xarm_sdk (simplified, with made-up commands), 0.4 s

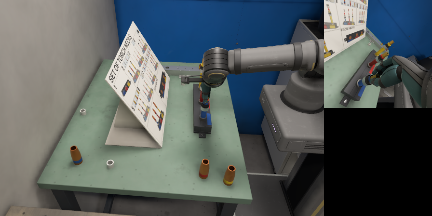R 420 88 130, 0 0 -100, -12 -99 0, 10, tips 13 28 105, 20 49 105, 5 52 106. Base. Camera 515 742 627, 6 -76 -64, -100 -7 0
arm.set_servo_cartesian([420.0, 87.8, 130.4, -179.8, 0.2, -6.9])
arm.set_gripper_position(107)
arm.move_thumb(13.4, 27.7, 105.4)
arm.move_index(20.2, 48.9, 104.9)
arm.move_middle(5.2, 52.0, 105.5)
base.move(0.0, 0.0, 0.0)

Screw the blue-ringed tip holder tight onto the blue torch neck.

arm.set_servo_cartesian([418.9, 87.4, 132.6, -179.9, -0.3, 52.0])
arm.set_gripper_position(241)
arm.move_thumb(13.0, 21.3, 104.4)
arm.move_index(20.2, 55.6, 104.9)
arm.move_middle(5.2, 56.7, 105.5)
base.move(0.2, 0.2, 0.0)
